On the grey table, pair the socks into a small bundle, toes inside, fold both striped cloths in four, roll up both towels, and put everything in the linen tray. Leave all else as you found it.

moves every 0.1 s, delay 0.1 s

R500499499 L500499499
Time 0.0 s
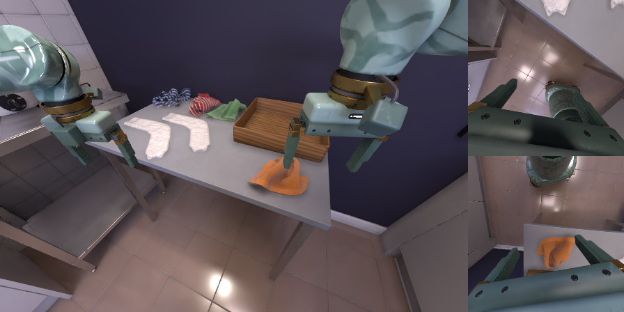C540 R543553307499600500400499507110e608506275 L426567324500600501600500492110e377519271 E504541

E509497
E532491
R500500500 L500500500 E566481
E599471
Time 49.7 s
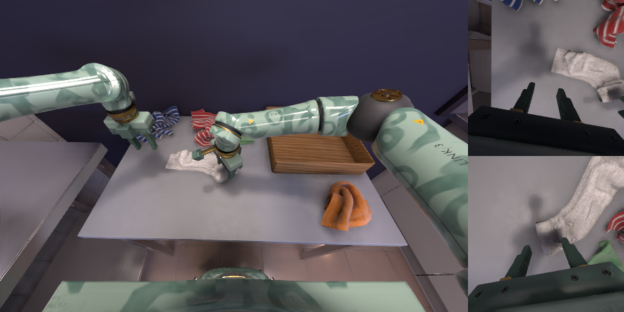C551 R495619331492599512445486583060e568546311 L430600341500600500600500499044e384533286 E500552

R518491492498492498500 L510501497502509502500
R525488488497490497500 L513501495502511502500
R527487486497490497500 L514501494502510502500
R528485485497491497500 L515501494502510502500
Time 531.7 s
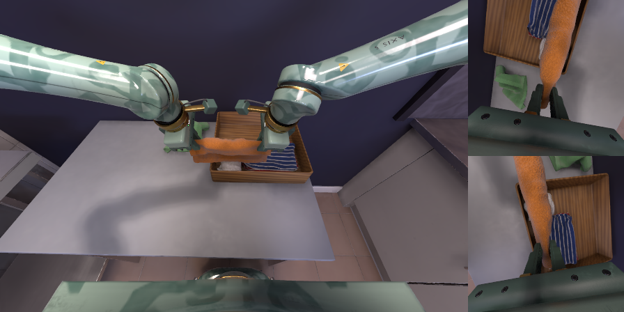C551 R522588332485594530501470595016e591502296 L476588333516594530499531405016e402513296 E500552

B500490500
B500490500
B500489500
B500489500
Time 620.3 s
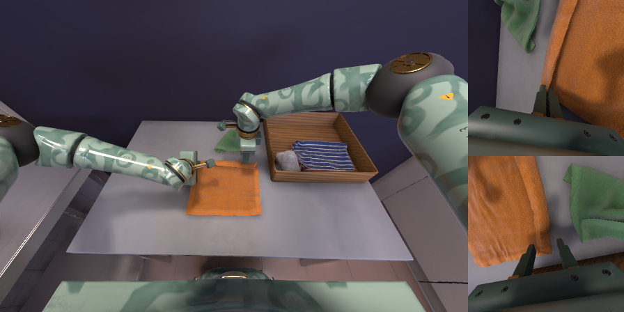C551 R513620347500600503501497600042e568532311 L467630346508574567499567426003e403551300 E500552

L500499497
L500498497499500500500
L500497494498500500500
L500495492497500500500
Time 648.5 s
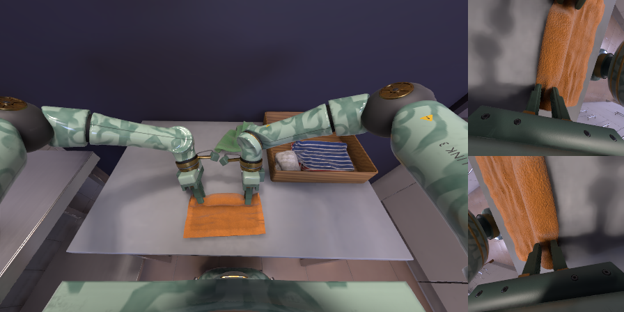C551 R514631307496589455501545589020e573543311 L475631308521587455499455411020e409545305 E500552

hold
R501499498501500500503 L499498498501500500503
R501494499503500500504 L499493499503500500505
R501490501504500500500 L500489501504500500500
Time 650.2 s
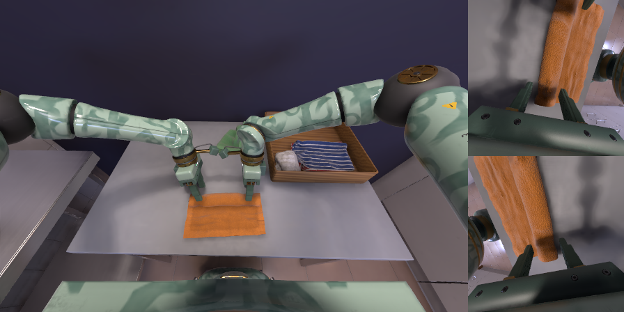C551 R514626312496593464501536593052e574537310 L475626311520592465499465406053e407540304 E500552

R500510499 L500510499
R500507498500500500495 L500507499500500500494
R500504498 L500505499499500500500
R500503498499500500494 L500502498499500500495
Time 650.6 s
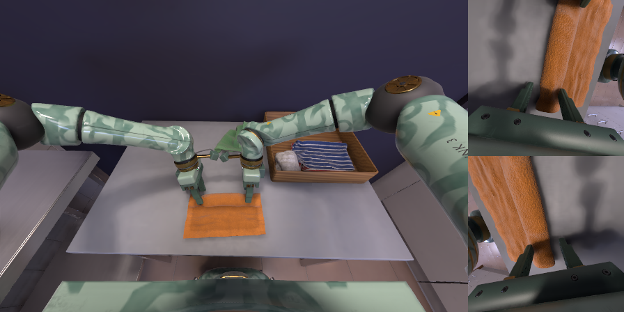C551 R514631312496593464501536593046e573540310 L475631310520591465499464407047e407543304 E500552

R500502497498500500500 L500502497498500500500
R500501497498500500495 L500502496498500500494
R500501496498500500500 L500502495498500500500
R500500496498500500494 L500502494498500500494
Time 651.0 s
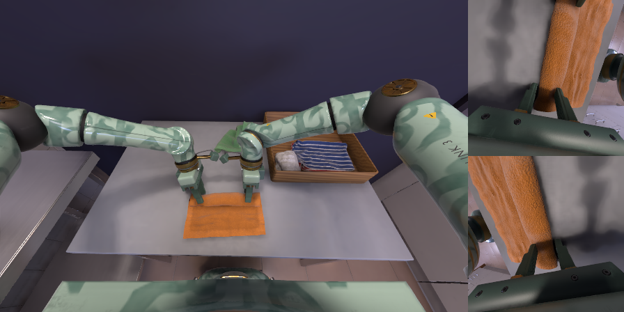C551 R514632311496592462501538592035e573541310 L475631310520591463499462407036e408544304 E500552

R500501495498500500500 L500502493497500500500
R500500496498500500494 L501501494497500500494
R500500496498500500500 L501502494497500500500
R500500496498500500494 L500501495498500500494
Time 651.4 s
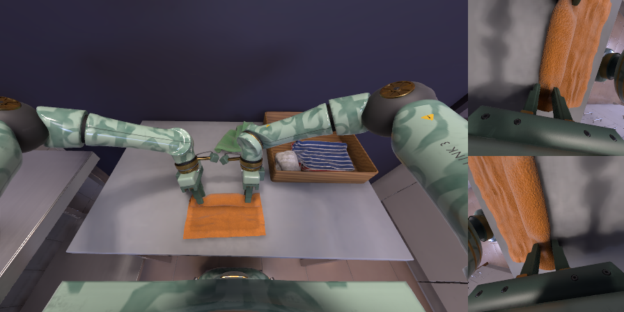C551 R514632309496591459501541591024e573542310 L475632308520589460499460409024e408545304 E500552

R500501496498500500500 L500501495498500500500
R500501497498500500500 L500501497498500500500
hold
hold
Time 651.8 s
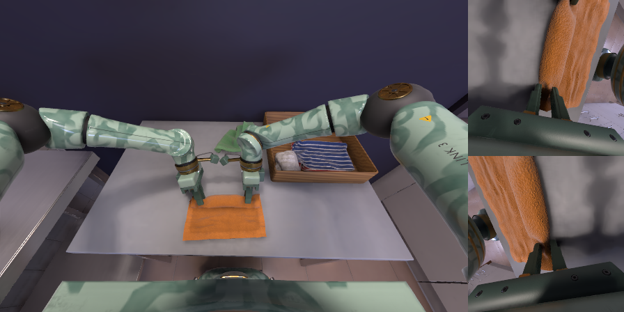C551 R514632308496590457501544590018e573543310 L475632307520588458499457410019e408546304 E500552

hold
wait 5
R500496500504500500500 L500497500504500500500
R500492501509500500500 L500493501508500500500
R500490503511500500500 L500490503511500500500e494483498
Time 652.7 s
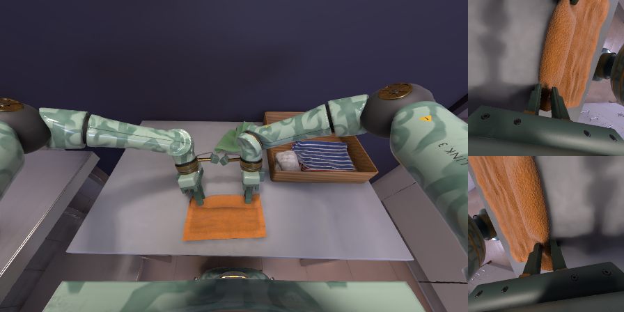C551 R514632308496591458501542591018e573542310 L475631307520589459499458409019e408545304 E500552

R500490505511500500500e501481500 L500489506511500500500
R500492510512500500500 L500491511512500500500
R500494516512500500500 L500494517512500500500
R500495525512500500500 L500495526512500500500
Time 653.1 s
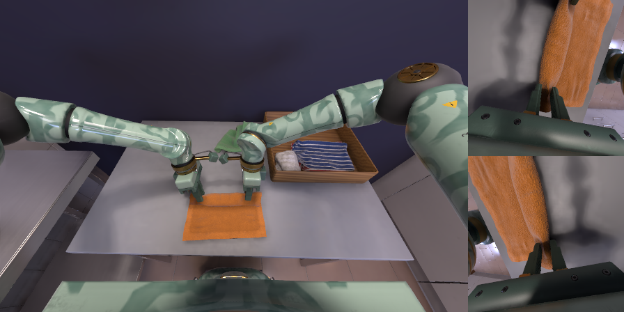C551 R514628311496596474501526596018e574535310 L475627309520594474499474404018e405539303 E500552

R500496532512500500500 L501495534512500500500
R500496536513500500500 L500496538513501500500
R501496536513500500500 L500497538513501500500
R501497532513500500500 L500497533513500500500
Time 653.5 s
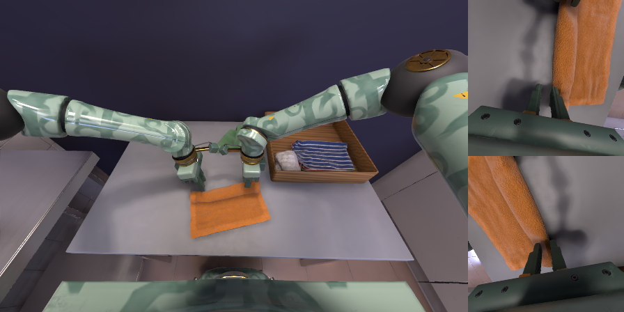C551 R514626323496600491501509600018e573531310 L475626323520597491499491400018e406537303 E500552

R500497526512500500500 L500497527512499500500e503496501
R499498514 L500498516508500500500
R500499504503500500500
hold
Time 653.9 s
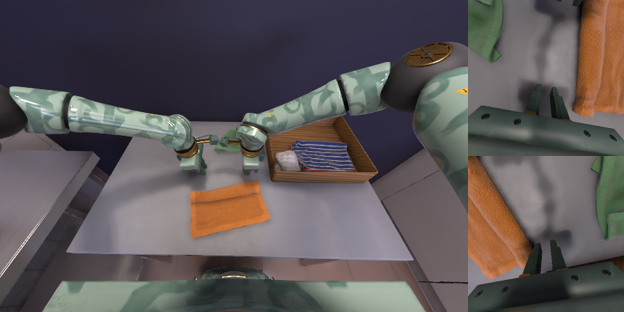C551 R514625334497600506501494600018e572529310 L475625334521598506499507400018e407536304 E500552

hold
R500499495495497499510 L500499490494497499509
R499499489489494499519 L500498480489494499518
R498498485486493499500 L501498474487493499500
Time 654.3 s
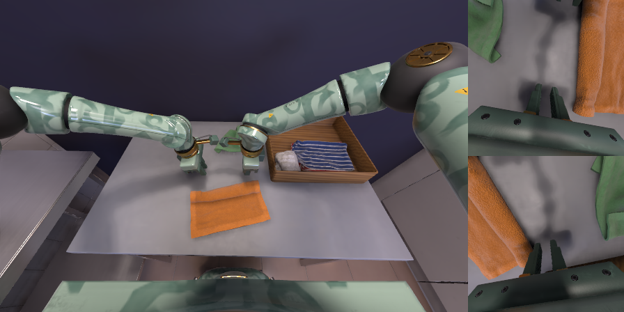C551 R514625334497600505500495600028e572529310 L476625333521598504500504400023e407536304 E500552

R498498483486493499508 L501498471486493499509
R499498483486493498500 L501498470486493498500
R499498484486493498509 L501498472486493498509
R499498487487493499500 L501499478486493499500
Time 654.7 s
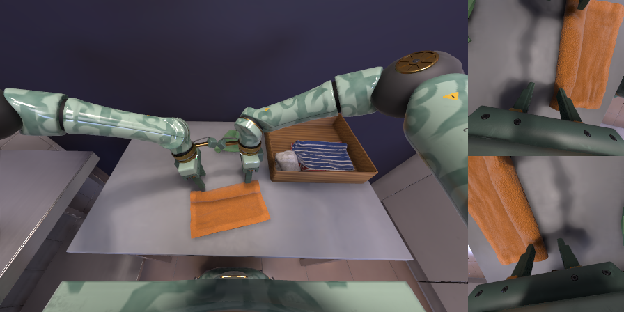C551 R514625327499599484489516598045e570532311 L476624321523596487510484402045e405536303 E500552

R500500491487494499500 L501500485487493499500
R500506495491496499500 L501506492491496499500
R500512498495498499500 L500512496495499499500
R500516499 L500516498497500499500
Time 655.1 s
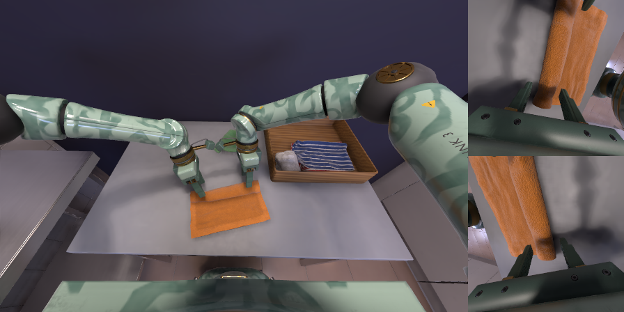C551 R513625323503594467482533593054e566536311 L476625315527592473519467407054e404539303 E500552

R500516499498500500497 L500516499498500500497
R500510498498500500500 L500510499498500500500
R501504498498500499497 L500504498499500500497
R501502497 L501503496499500499500
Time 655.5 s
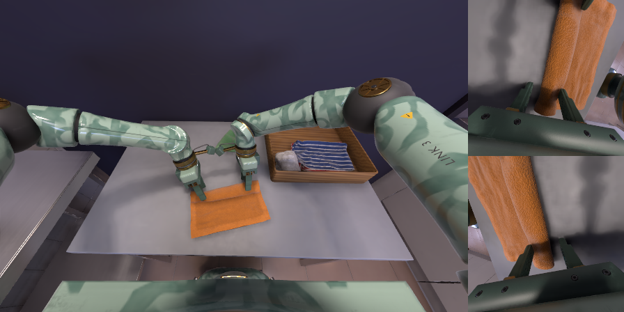C551 R513631323504593464481536591051e564541311 L476631314527591469518464409051e406544303 E500552

R501501496498500500497 L501503495498500499497e502500501
R501502494498500500500 L502503493497500500500e503501502
R502502494498501499497 L502503493497500500497e502503501
R502502493498501499500 L502504491497500499500
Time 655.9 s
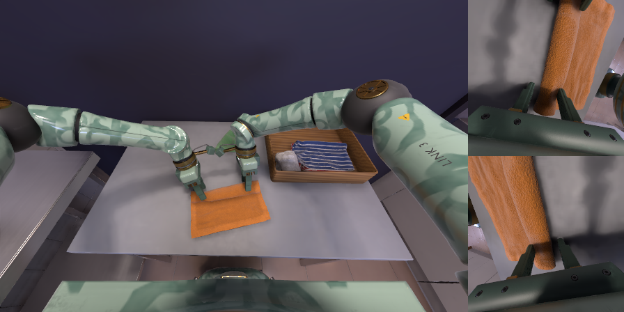C551 R514632322504592462481538590045e563542311 L476631314528591468519462409046e406543303 E500552

R502502493497500500497 L502504491497500499497
R502502493497500500500 L502504490496500499500
R502502494497500499497 L502504491496500499497
R502503494
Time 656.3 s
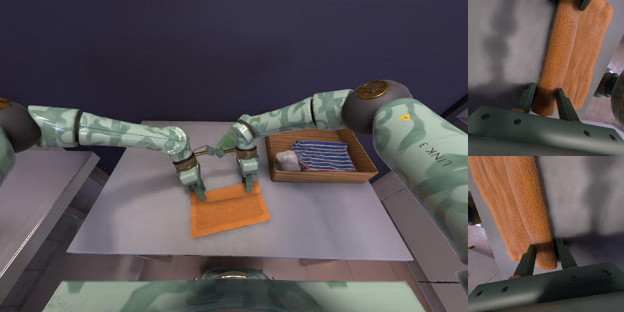C551 R514632320504592460482540590040e564542311 L476631313528590467519461410041e406544303 E500552

R501503495498500500497 L502504492497501500497
L502505492
R501503496499500500497 L502505493498500499497
L502504493498500499500
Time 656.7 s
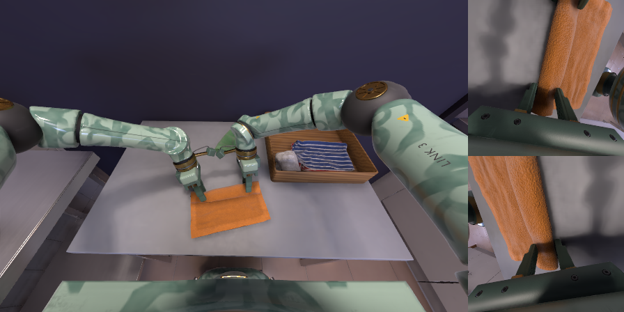C551 R514632320505591459482541589034e564542311 L476631312528590465518459410036e406544303 E500552

R501502497499500500497 L502504494498500499497
hold
R500502498499500500497 L502504496498500500497
hold
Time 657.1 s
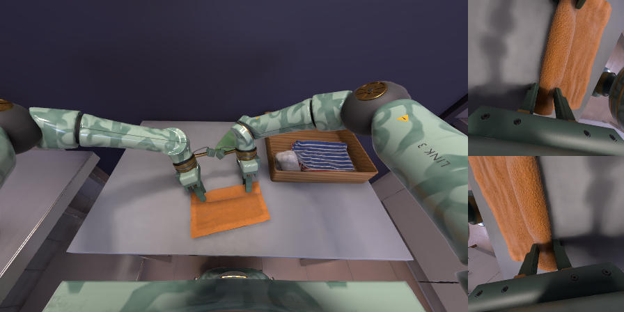C551 R514632319505591458482542589028e564542311 L476631311529589465518459411031e406545303 E500552

R500501499500500500497 L502503497499500499497
hold
R500500499500500500497 L501502497499501499497
hold
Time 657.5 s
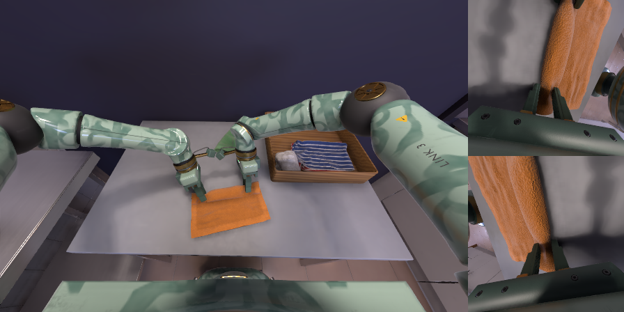C551 R514632319505591458482542589023e563543311 L477632311528589464519458411025e406545303 E500552

R501500500500500500497 L501502498500500500497
hold
R500500500500500500497 L501502499500500500497
hold
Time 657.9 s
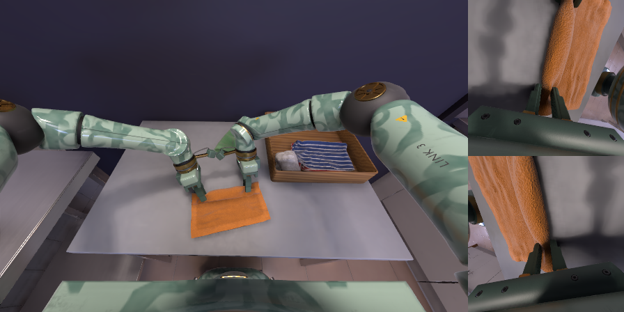C551 R514632319506591458482542589018e563543311 L477632310528589464518458411020e406545303 E500552

R500501500500500501497 L501501499500500500497
hold
R500500500500500500497 L500501499500500500497
hold
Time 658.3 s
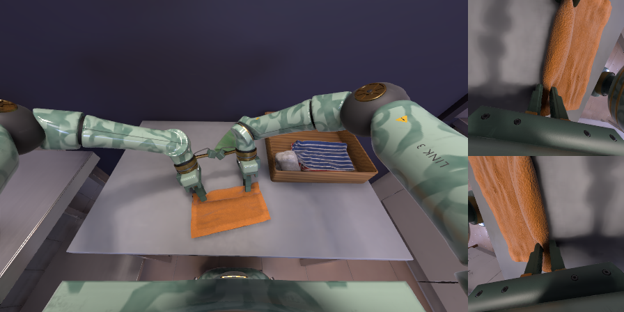C551 R514633319505590458482542589015e564543311 L477632310528589464518458411016e406545303 E500552

hold
R501501499 L500501500
hold
hold
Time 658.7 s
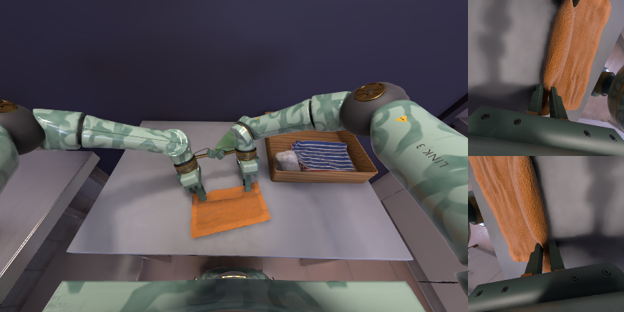C551 R514632319505590458482543589014e563543311 L477632310528589464518458411014e406545303 E500552

hold
R500497501505500501500 L500497501504500501500
R499494502509500502500 L499494502509500501500
R499492503510500503500 L499492504511500502497
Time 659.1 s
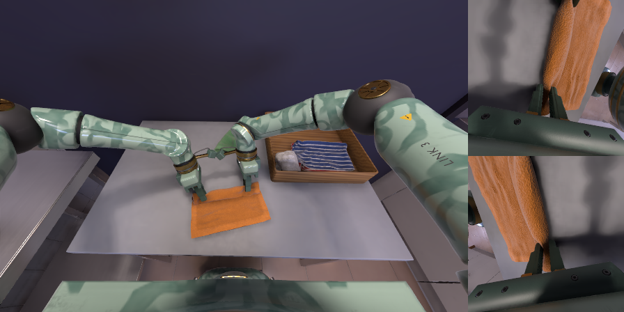C551 R514632319504592462482538591013e564542311 L477631310528590467518461410014e406545303 E500552

R500493504511500502497 L499492505511500502500
R500494506512502501500 L499494508512502502500
R500495508513505501500 L499495512513505502497
R500496511513506502500 L499496518513506502500
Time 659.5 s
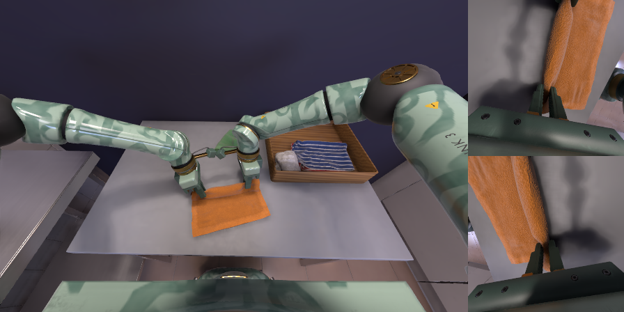C551 R514629321502597478483522596012e569536311 L476629313525595482517477404011e404539303 E500552

R500497514513505502500 L499497523513506501500e504492502
R500498516513505502500 L499497527514505501500
R500497518513506501500 L498497529514505502500
R500498517513506501500e498489499 L499498528514506502500
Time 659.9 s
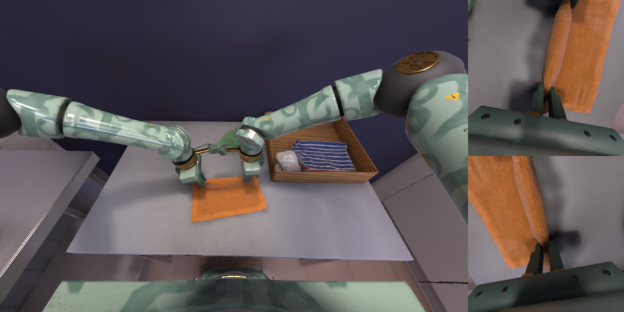C551 R514628328498600497491503600012e571532310 L476628323522597499509497401011e406536303 E500552

R500498516513505501500e499490499 L499498527514506501500
R500498514513505501500e501498500 L499498523513506501500
R501499511513505501500e505503500 L499498519512505501500
R501499506508503501500 L500499511509503501500
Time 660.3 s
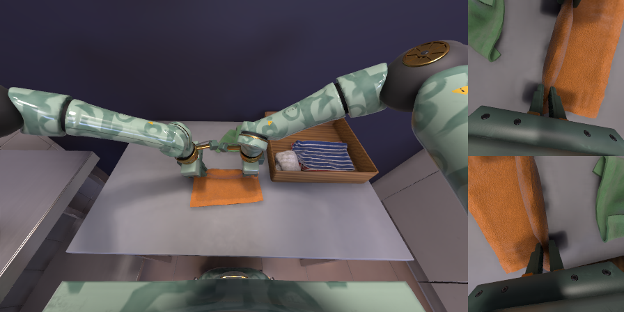C551 R514627334497599516499484599012e571528310 L476627334521597515501515401011e407535304 E500552

R500499502503501501500
hold
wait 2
L500499500
R500500498503500500500 L499500498503500500500
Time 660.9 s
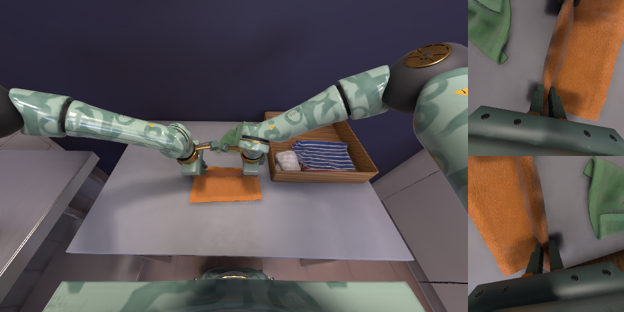C551 R514627335497598521501479598012e572529310 L476627335521596520499521402011e407536304 E500552

R500501495508500499500 L499500494508500500500
R500501492512500499500 L500501489512500500500
R501501491514500500500 L500501488513500500500
R501501490513500500500 L500501489513500500500
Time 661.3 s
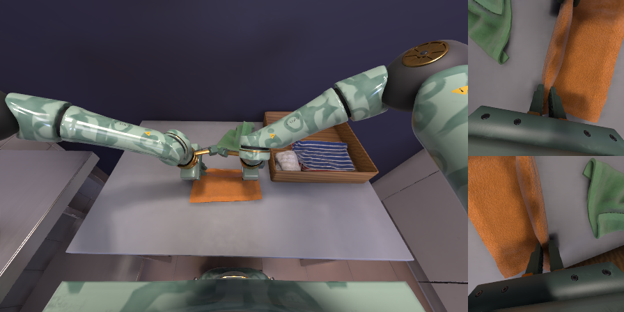C551 R514627334497595530500470595012e571528310 L476627333521593530499530405011e404537303 E500552

R500501490511500500500 L501501489512500500500
R500501490511500500500 L500501490511500500500
R500501490511500500500 L500501490511500500500
R500501490509500500500 L500501490509500500500
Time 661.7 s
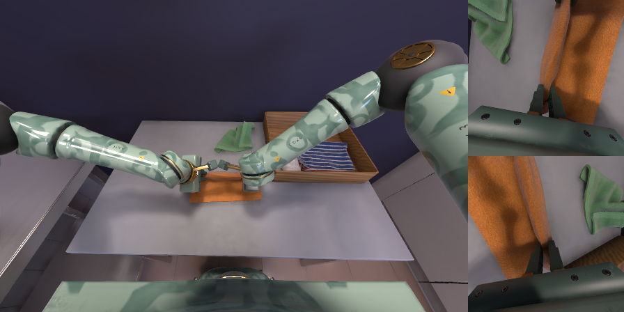C551 R514628330497588546501454589012e567529310 L476627329521587545499546411011e401544301 E500552

R500501490 L500501490505500500500
R500502490502500500500 L500502491502500500500
R501502491 L500502491501500500500
R500501494501500500500 L500501493501500500500
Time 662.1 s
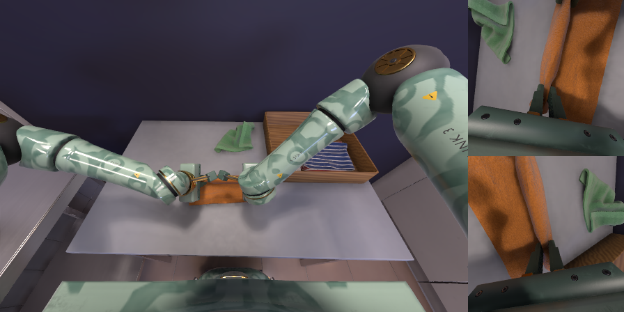C551 R514628326497584554501446584012e564530311 L476628325521582553499554416011e400549299 E500552

R500500497
hold
hold
R500501497499500500500 L500501497499500500500
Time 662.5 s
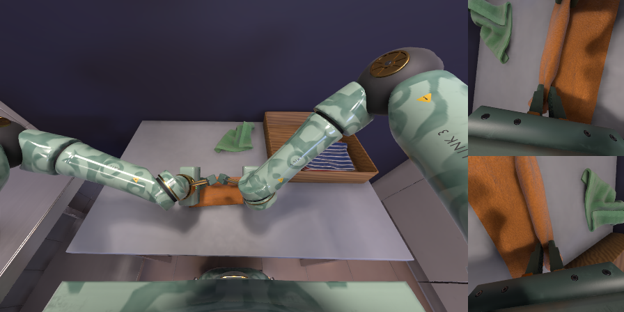C551 R514629324497584555501445584012e563531311 L476628323521582553499555416011e400550299 E500552

R500502494498500500500 L500502494498500500500e502497501
R500502493497500500500 L500502493498500500500
R501501493 L500501493498500500503
R501500493497500500500 L500501493497500500500
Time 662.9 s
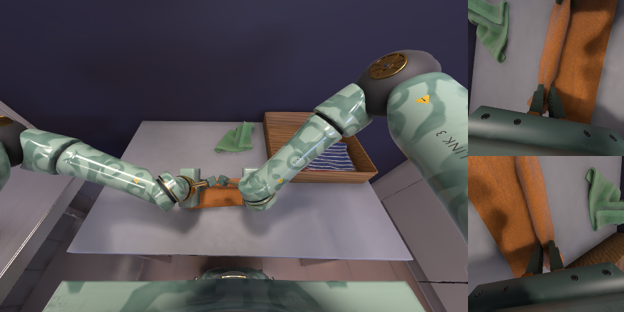C551 R514630322497585552501448585012e563531311 L476630322522583551499553415012e400549299 E500552

R500499494496500500514 L500499494496500500512
R500499494496500500500 L500498494496500500500
R500499493497500500506 L500498493496500500504
R500498491496500500500 L500498491496500500500
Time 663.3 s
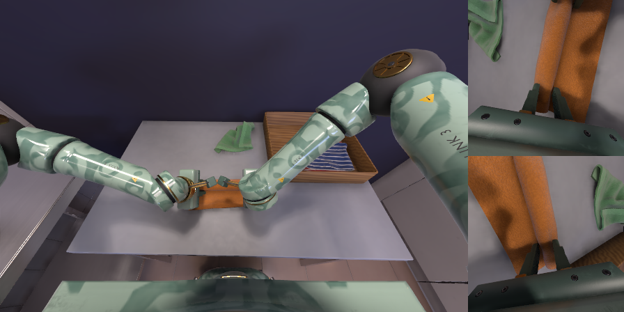C551 R514630319497588548501452588030e564531311 L475629319522586547499548412031e400548299 E500552

R500497488495500500504 L500498488496500501504
R500497488495500500500 L500497488496500501500
R500496489495500500504 L500496489495500500504
R500492493492501500500 L500492493491500500500
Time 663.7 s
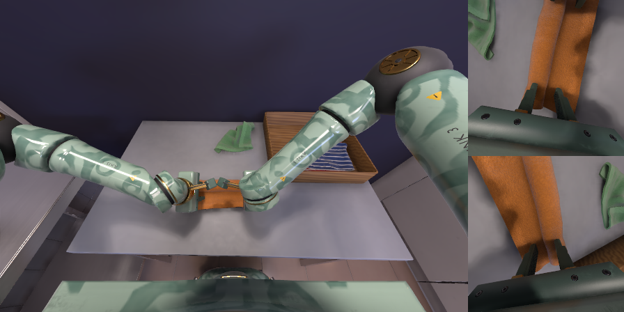C551 R514629315497591542501458591038e566530311 L475628314521589541499543409039e400547300 E500552

R500487496488501500504 L500487496487500500504
R501485498486500500500 L501484499486500500500
R501485500485500500505 L500484500486500500504
R500488504484500500500 L500488504484500500500
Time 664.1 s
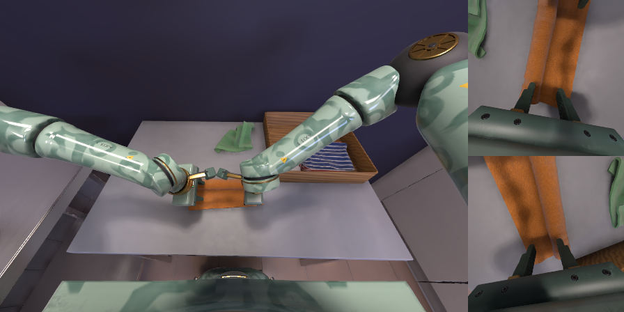C551 R514624313497597526501474597047e571526310 L475623313521595525499526403047e400539300 E500552

R499492508483500500505 L500493508483500500505
R500495514483500500500 L500496514483500500500
R500496517483500500504 L500496517483500500505
R500497517483500500500 L500496517482500500500
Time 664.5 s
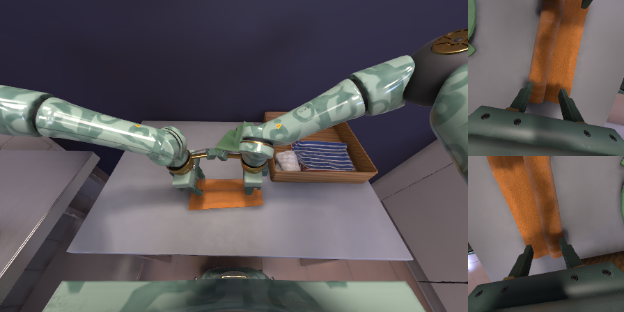C551 R514620318497600502501498600056e576525309 L475620317521598502499502400057e402532301 E500552

R499498514484500500500 L500497514483500500500
R499499508489500500500 L501498508489500500500
R500499502
hold
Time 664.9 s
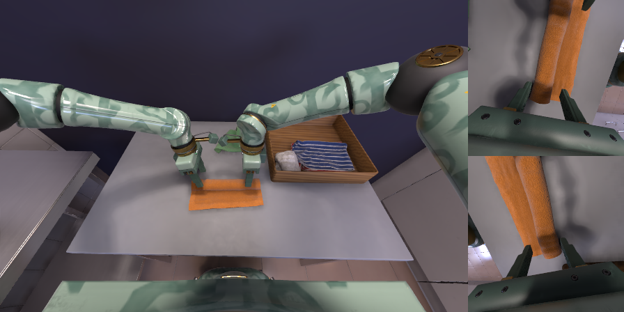C551 R514620323497598482501518598056e575530309 L476619322520596482499482402057e407533303 E500552

hold
hold
hold
R502501502493500500500 L497501502493500501500
